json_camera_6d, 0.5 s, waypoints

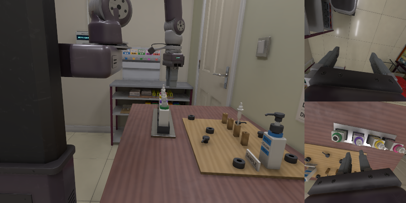R 78 -73 781, -3 97 26, -32 -26 91, 26. L -569 -233 963, -4 97 25, -100 -3 -2, 94. Base. Camera 310, 4 -97 -25
{"right": {"position": [0.078, -0.073, 0.781], "rotation": [-0.946, 0.055, -0.320, -0.323, -0.256, 0.911], "gripper": 0.026}, "left": {"position": [-0.569, -0.233, 0.963], "rotation": [0.010, 0.250, -0.968, -0.999, -0.033, -0.019], "gripper": 0.094}, "base": [0.000, 0.000, 0.000]}

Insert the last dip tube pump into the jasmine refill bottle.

{"right": {"position": [0.252, -0.058, 0.714], "rotation": [-0.946, 0.053, -0.320, -0.322, -0.253, 0.912], "gripper": 0.026}, "left": {"position": [-0.568, -0.234, 0.963], "rotation": [0.010, 0.250, -0.968, -0.999, -0.034, -0.019], "gripper": 0.094}, "base": [0.000, 0.000, 0.000]}
